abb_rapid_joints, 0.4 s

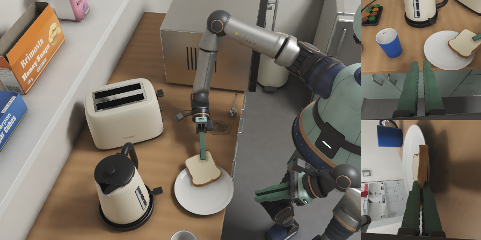R joints -58 127 -4 104 63 51 -75, 428 -258 37, 48 79 -38, -20 -32 -93, 3. L joints 65 42 -57 134 -129 73 41, 434 32 200, 59 -54 -59, -68 -74 0, 7. Torso joints 383. Camera 825 357 1084, -31 -58 -75, -85 53 -6
T_ROB_R: MoveAbsJ [-58.3,127.1,-4.1,104.5,62.6,50.5,-74.7], vmax, fine, tool0;
T_ROB_R: g_MoveTo 2.8;
T_ROB_L: MoveAbsJ [64.8,41.7,-57.0,134.4,-129.0,73.2,41.5], vmax, fine, tool0;
T_ROB_L: g_MoveTo 7.2;
Set_torso [383.4];

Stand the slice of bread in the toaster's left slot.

T_ROB_R: g_MoveTo 6.8;
T_ROB_L: g_MoveTo 8.6;
